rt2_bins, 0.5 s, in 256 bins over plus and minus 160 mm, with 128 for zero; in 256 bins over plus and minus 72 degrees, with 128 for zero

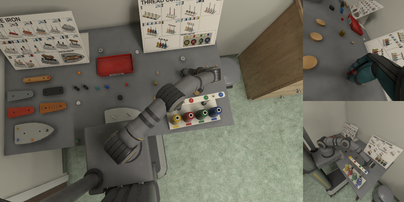R 383 -359 19, 0 1 -100, 67 74 1, 8, tips 13 30 104, 18 52 105, 3 51 105. Base. Camera 64 -116 1095, 19 -3 -98, -15 -99 0

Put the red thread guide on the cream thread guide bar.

0 130 129 188 128 128 105 255 127 129 128 128 128 128 128 128 128 128 128 128
